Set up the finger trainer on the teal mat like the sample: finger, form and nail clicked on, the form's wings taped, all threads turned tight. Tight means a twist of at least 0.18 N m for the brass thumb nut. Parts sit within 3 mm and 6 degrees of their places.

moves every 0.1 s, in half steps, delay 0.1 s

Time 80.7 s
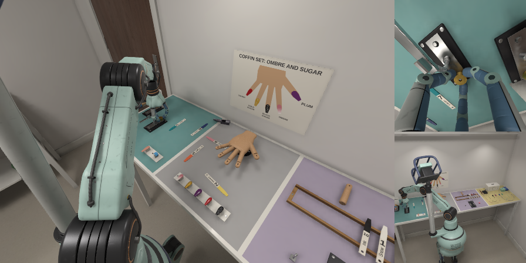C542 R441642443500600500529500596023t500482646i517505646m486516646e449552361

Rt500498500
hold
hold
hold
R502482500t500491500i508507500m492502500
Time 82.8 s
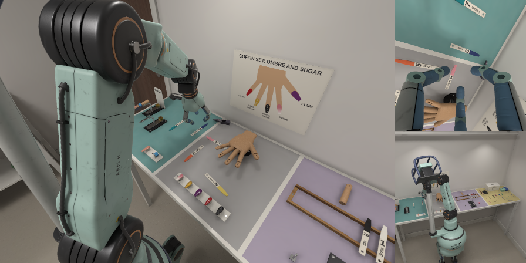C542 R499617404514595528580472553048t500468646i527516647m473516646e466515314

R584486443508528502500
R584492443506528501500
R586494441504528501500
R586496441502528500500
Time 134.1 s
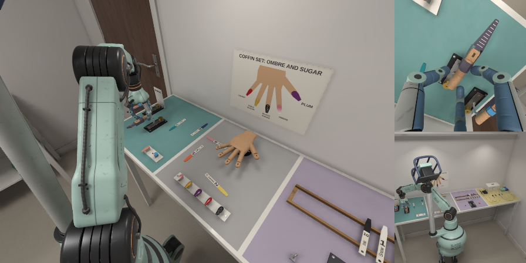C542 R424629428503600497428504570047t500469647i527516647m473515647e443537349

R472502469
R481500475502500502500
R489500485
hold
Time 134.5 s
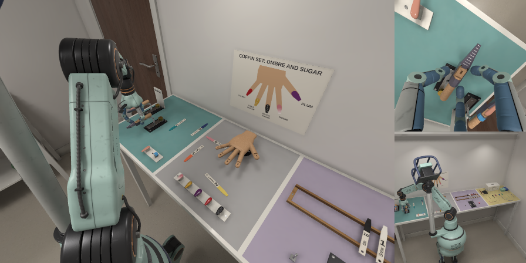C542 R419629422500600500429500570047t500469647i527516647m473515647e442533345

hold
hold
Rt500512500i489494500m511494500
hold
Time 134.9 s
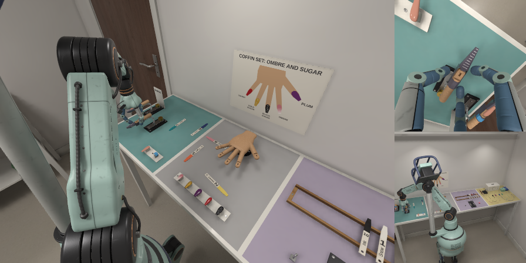C542 R419629422500600500429500570047t500469647i527516647m473515647e442533345

Rt500513500i489494500m511494500
Rt500502499i497498498m503498498
Rt500506497i493495496m506495496
Rt500511494i487492492m512492492
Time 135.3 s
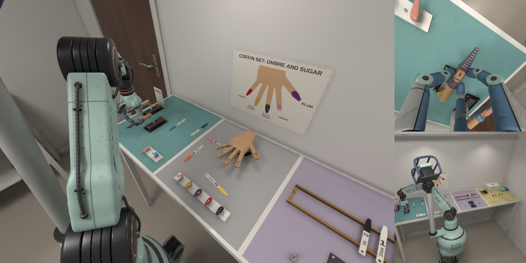C542 R419629422500600500429500570027t500478647i518511647m482511647e442533345

Rt500513493i486491492m514491492
Rt500515494
Rt500515494i493491496m508491496
Rm506491496
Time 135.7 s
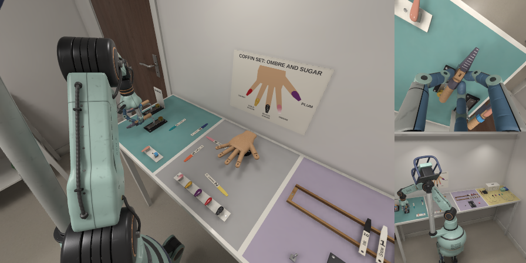C542 R419629422500600500429500570018t500480647i511510644m489510644e442533345

Rt500513494i495490496m505490496
hold
hold
R500498500
R500496500t500514493i495489496m504489496
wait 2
Rt500511496i497495498m503495498
Rt500495503i512503505m488503505
Rt500469506i536517508m467515508
Rt500451503i549526505m453524506
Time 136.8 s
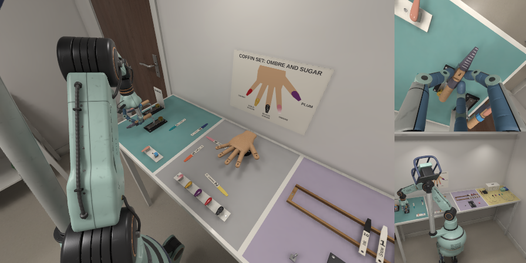C542 R419629422500600500429500570026t500476648i516511647m484511647e442533345

Rt500449497i546527498m457525500
Ri531519493m467520494
Rt500484495
Rt500495498i507504497
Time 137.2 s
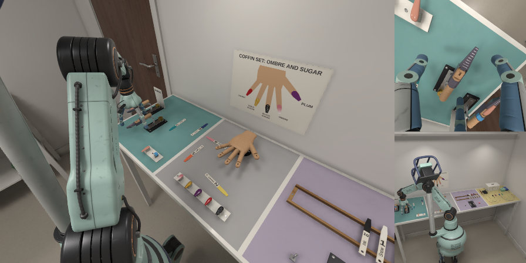C542 R419629422500600500429500570142t500421648i568539648m432539648e442533345

Rt500498499
Rt500498500
Rt500499500
R500486500
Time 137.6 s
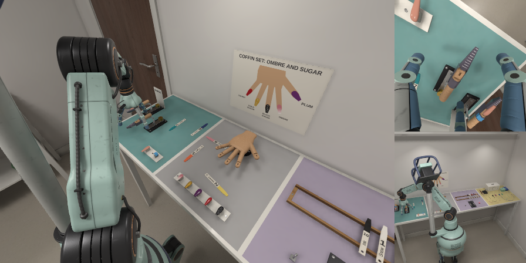C542 R419629422500600500429500570142t500418647i571541647m429541647e442533345

R500466500
R500450500
R500444500
R500434500
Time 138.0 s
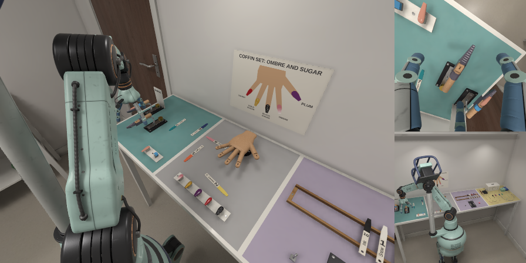C542 R419620422500600500429500570142t500418647i571541647m429541647e443531343

R500420500
R500424500502500500500
R500444500
R500468500
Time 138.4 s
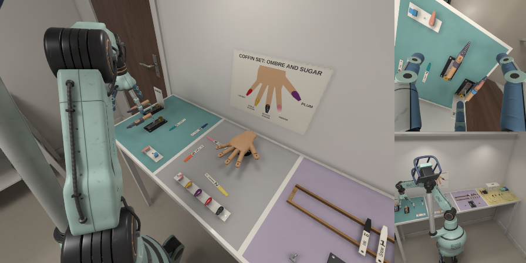C542 R419605422500600501429499570142t500418647i571541647m429541647e443528340

R500490500
hold
hold
B498501500
B493506499
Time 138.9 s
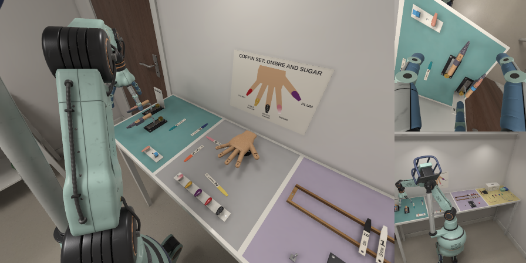C542 R419602422500600501429499570142t500418647i571541647m429541647e443527339

B484514499
B475522499
B469527499
B467529498
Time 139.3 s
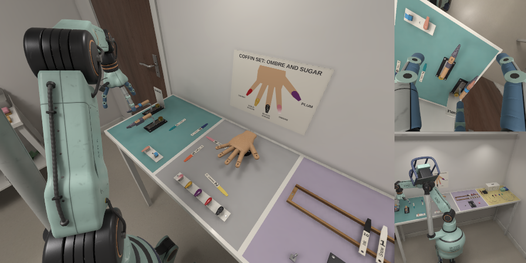C542 R409602421499600501429499570142t500418647i571541647m429541647e435527338

B468528498
B472525499
B480518499
B489509499
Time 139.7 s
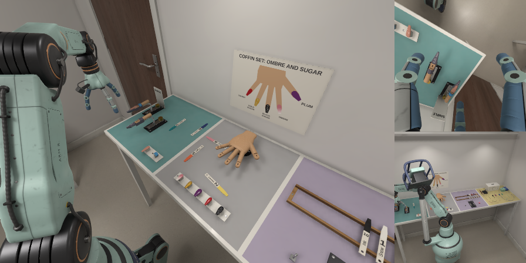C542 R389602419500600501429500571142t500418647i571541647m429541647e414527336

hold
hold
hold
hold
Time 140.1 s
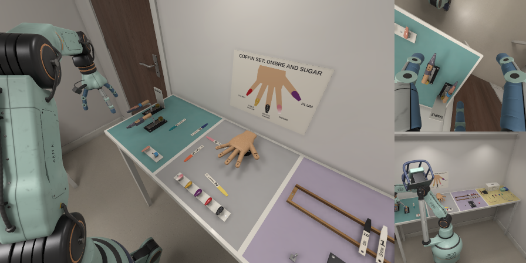C542 R390602419500600501429499571142t500418647i571541647m429541647e413527336

hold
hold
hold
R512510490508500500500t500512500i490494500m510494500
R527522479518500502500
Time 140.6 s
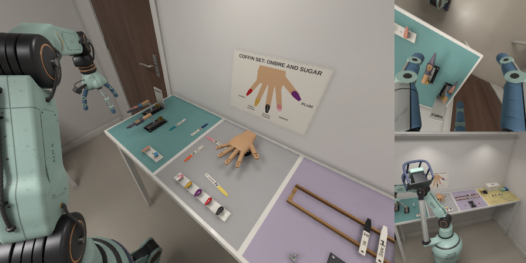C542 R390603419500600501429499571142t500418647i570541647m429541647e414526334

R542530466526498504500t500510499i490494499m509495499
R552538458530498502500t500507499i491495499m509495499
R557544453531498501500t500506500i490494500m510495500
R560546452527498500500t500505500i489494500m510494500
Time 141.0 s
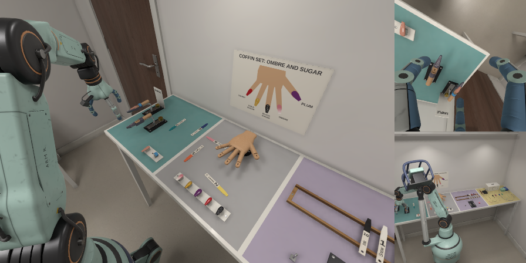C542 R398609413498598519429486569120t500431647i558534646m441534647e420518323

R562550452518498500500t500506500i489494500m511494500
R564552450513498499500t500507500i489494500m510494500
R564550452505500495500t500508500i489494500m510494500
R564550452499500494500t500508500i489494496m510494497
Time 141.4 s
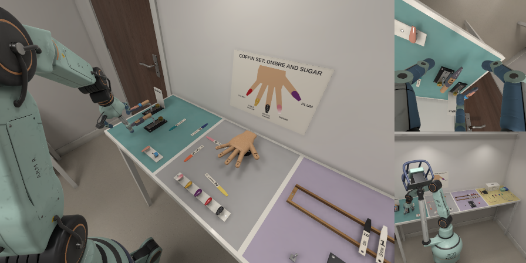C542 R412620403498594534428475565095t500439647i545526646m454527647e426513310

R558546457493500494500t500509500i490494492m510494494
R553542462484500497500t500509500i488493487m510494490
R545536471478500497500t500509500i490494490m511494489
R538530477474500498500t500512494i491494494m510494492
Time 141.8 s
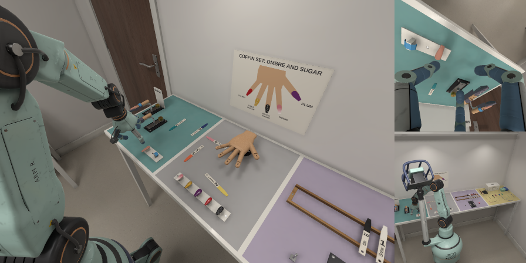C542 R426631393502596527427482566064t500451647i529517637m468518639e429514311

R529522482469500501500t500512490i498498498m509495496
R523518487469500501500t500512487i496498499m502499498
R516512491475500501500t500511491m503498499
R510508494481500502500t500509495
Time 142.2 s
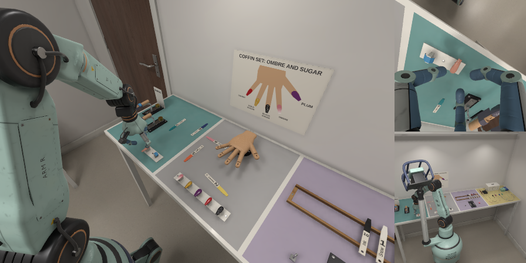C542 R432636389501600506427496568043t500467636i524514633m477513633e431518319

R505502497t500505500i499500500m501500500
Rt500496503i496497498m504498498
R500500500t500495502i500499500m501500500
Rt500504498
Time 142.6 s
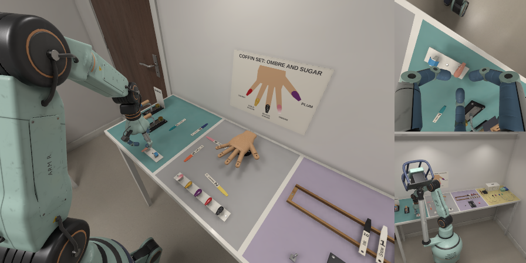C542 R433636388500600500427500568036t500470635i521512632m479512632e431519321

Rt500506497
hold
Ri500501500m499500500
R502500500
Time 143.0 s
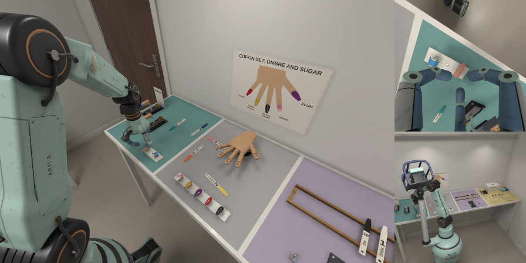C542 R433637388500600500427500568034t500475633i522512632m479512632e431519321

hold
hold
hold
R500514502500502500500t500501500i499499500m501499500
R499528504t500503499i496497498m504498498
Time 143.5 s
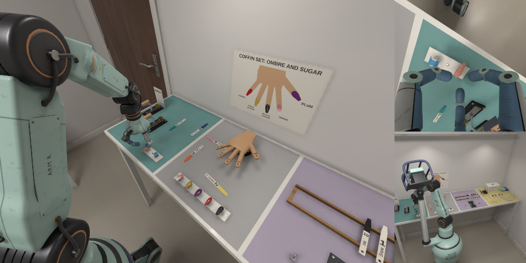C542 R433637388500600500427500568034t500475632i521513632m478512632e431519322

R499528504500502498500t500501500i499499500m501500500
R500524502t500502499i497498498m503498498
R500522500500502500500t500499500i500500501m500500501
R500518500t500502499i497498499m503498499
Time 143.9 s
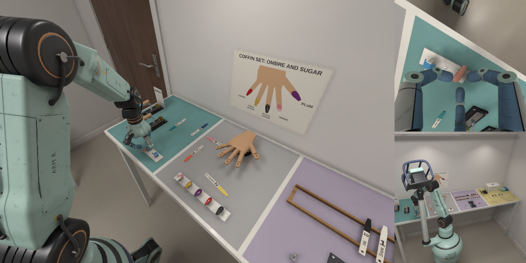C542 R433643389500600500428500569029t500477632i519511631m481511631e432521325

R500510500t500502501i500500501m501500501
R500504500t500502500i498499500m502499500
Rt500499501i501501501m499501501
Rt500501499i497499499m502499499
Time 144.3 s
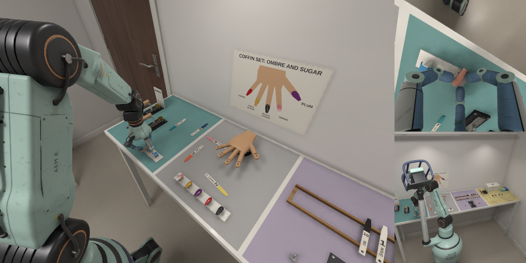C542 R433645388500600500428500570026t500479632i518510632m482510632e432522326

Rt500504501i497498501m503498501
hold
Rt500504501i497498501m503498501
Rt500504500i496498500m504498500
Rt500504500i495497500m505498500
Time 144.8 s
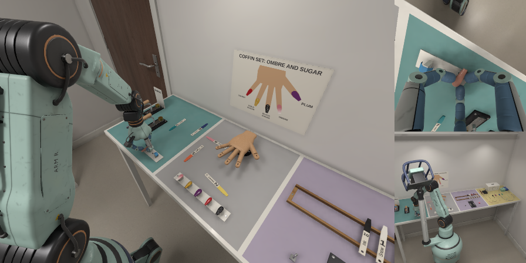C542 R433645388500600500428500570019t500482633i515508633m485509633e432522326

Rt500500499i499500499m501499499
Rt500502498i498498498m503498497
Rt500503497i497497496m504497496
Ri498498498m503497498
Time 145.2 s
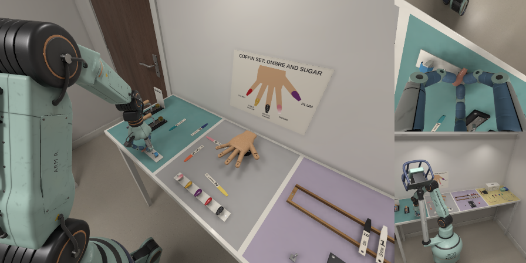C542 R433645389500600500428500570014t500483632i512507632m488508632e432522326

Ri498498499
Rt500503499
Ri498497499m502496499
hold
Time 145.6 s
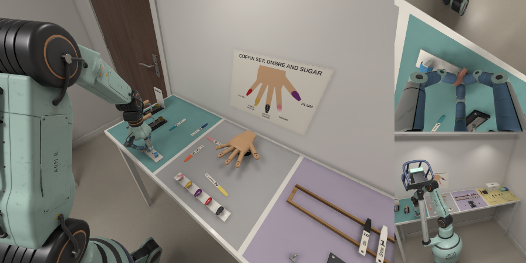C542 R433645388500600500428500570014t500484632i511507632m488508632e432522326

hold
R500498500
R500496500
R500496500
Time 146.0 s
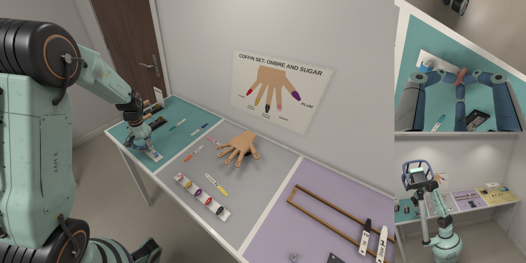C542 R433644388500600500428500570013t500483633i511507632m488507632e432522326

hold
hold
R500492500
R500484500
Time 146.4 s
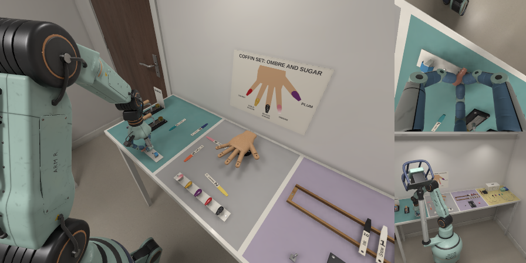C542 R433643389500600500428500570013t500483633i511507632m488507632e432521325

R497474503504500499500
R494464509508500500500
R486452517518500500500
R480446528529498498500
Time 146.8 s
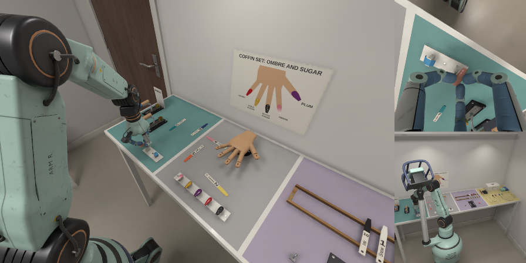C542 R432637390500600505428497570013t500483633i511507632m488507632e431519322

R476444536535498497500
R472446543535500497500
R466458554529500500500
R459474565518498502500
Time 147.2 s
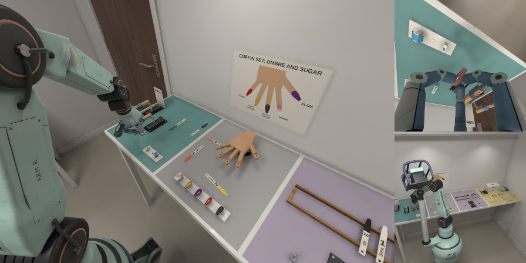C542 R425624401502595532428480566013t500483633i511507632m488507632e428514311

R458490571504498501500
R463502566491500502500
R473506549479500502500
R483508531471500500500
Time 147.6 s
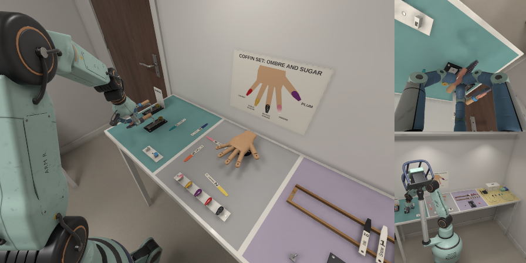C542 R418623414501596529428481566013t500483633i511507632m488507632e426517320

R489510522467500499500
R492510517467500499500t500504497i499497498m501496498
R495508513474500498500
R496504507482500498500
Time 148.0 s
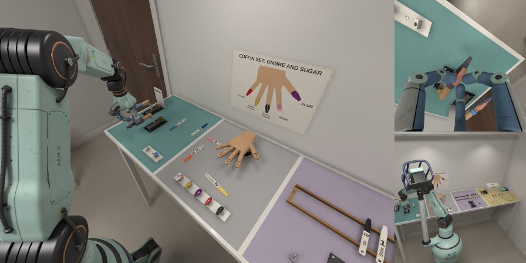C542 R416625418501600505427497569013t500483633i511507632m488507632e424526334

hold
R500502500498500500500
hold
hold
R502508502498502502500
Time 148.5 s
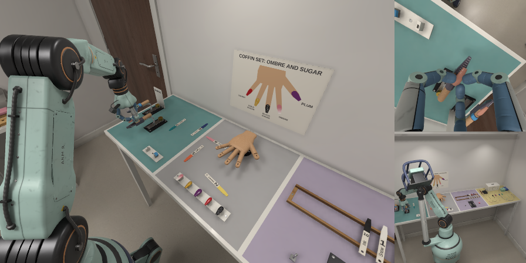C542 R415626418502600499427502569013t500483632i511506632m488507632e423530339

R503516503495502503500
R504516501497502503500
R502510500
R500504500
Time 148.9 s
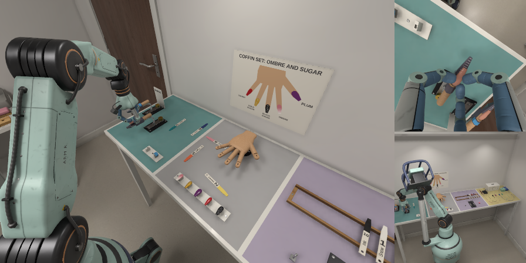C542 R416629418500600497428502570013t500483632i511506632m488507632e423531341

hold
hold
hold
R502500502
R503500505
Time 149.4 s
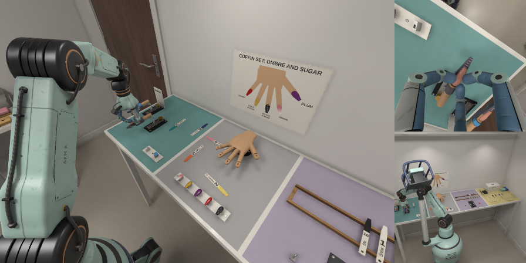C542 R416629418500600497428502570013t500483632i511506632m488507632e423532341

R503502505
R502504502
R500504500
hold
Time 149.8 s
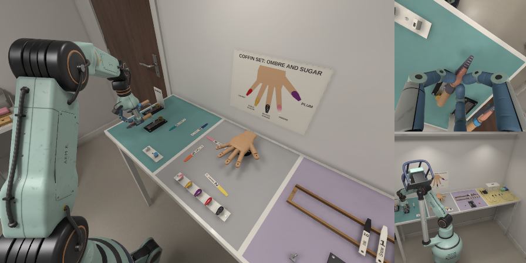C542 R416629419500600497428502570014t500483632i511506632m488507632e424532341

R500502500
hold
hold
Rt500502499i500499500m501498500
Rt500500501i499500500m501500500
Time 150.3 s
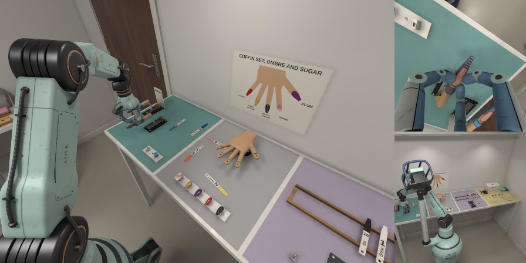C542 R416629419500600497428502570014t500483632i511506632m488507632e424532341

Rt500498500i502501500m498501500
Rt500497500
hold
Rt500499500i503502500m498501500
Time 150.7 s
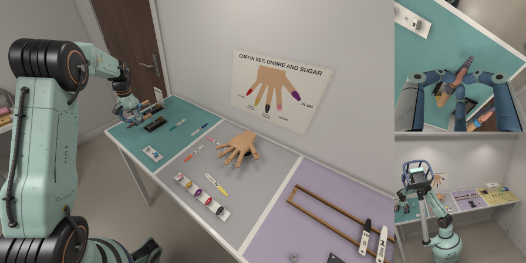C542 R416629419500600497428502570017t500481632i512507632m487508632e424532341

Rt500501500
Ri503502501m498501501
hold
hold
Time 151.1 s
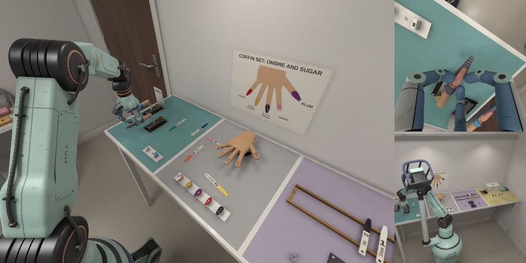C542 R416629419500600497428502570021t500481632i516509632m485509632e424532341

Rt500496500i504502500m495503500
R500496500i504502500
R500482500t500496500
R500470500
R500470502502506498500
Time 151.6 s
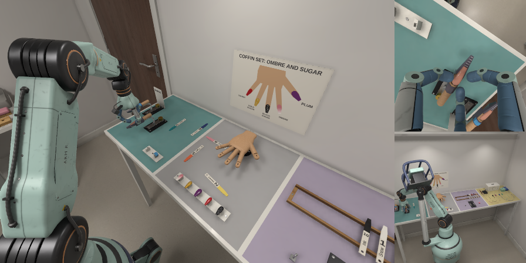C542 R416628419500600497428502570029t500478632i519511633m480511632e424532341

R499478506505514495500
R498488508508520493500
R500494510510524492500
R500496510512526492500
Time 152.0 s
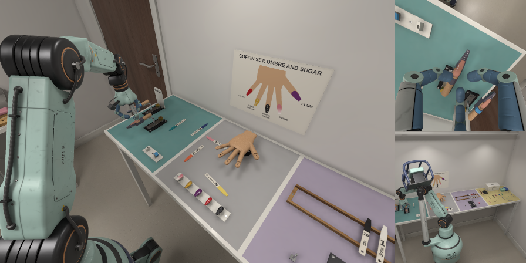C542 R416623420503600501435501576030t500477632i520511633m480512632e423530339

R498494510511526494500
R498494510511524494500
R498496510513524495500
R498496510513524495500
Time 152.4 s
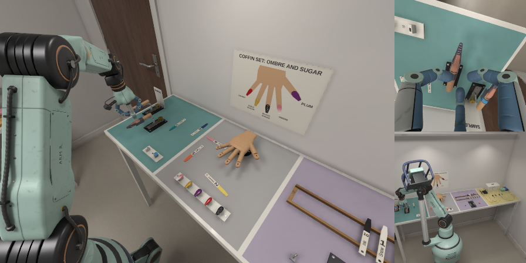C542 R416621423510599509453496588030t500477632i520511633m480512632e421528337

R498494510513524495500
R498496508513522495500
R501496506511518496500
R501498504506512499500
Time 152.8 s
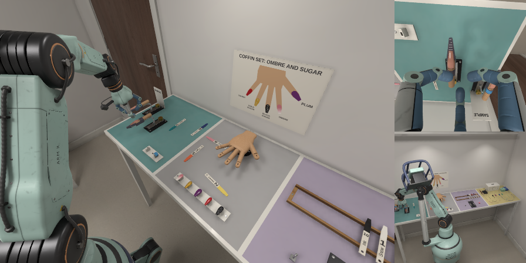C542 R416621425515598516468490594030t500477632i520511633m480512632e421527336

R500500502502504500500
hold
hold
Rt500507504i493496503m499501505
Rm485508506
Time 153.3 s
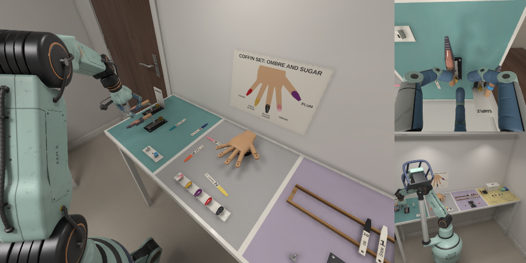C542 R416620425516597518472487595030t500477632i520511633m480512632e420527335

Ri494497503m484509506
Rt500502501i500500504m484509504
Rt500500501i503501505m489506504
Ri504502505m492505503
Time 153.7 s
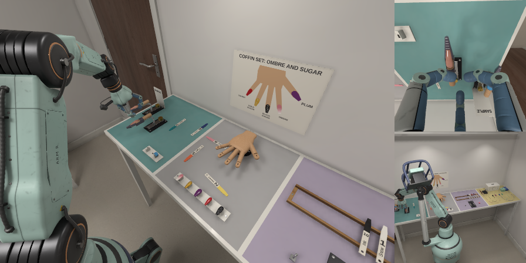C542 R416620425516597518472487595035t500484636i515509638m464521640e420527335

Rt500499501i504502505m494504503
Ri504503505m494504503
Ri504503505m494503503
Rt500498503i503502503m494503502
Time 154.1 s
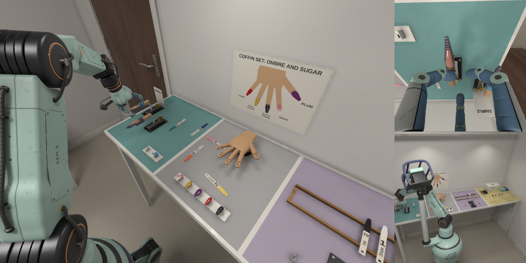C542 R416620425516597518472487595044t500483638i519511643m456525643e420527335

Rt500493508m494503502
Rt500491508m494503501
Ri501500500
R500508500
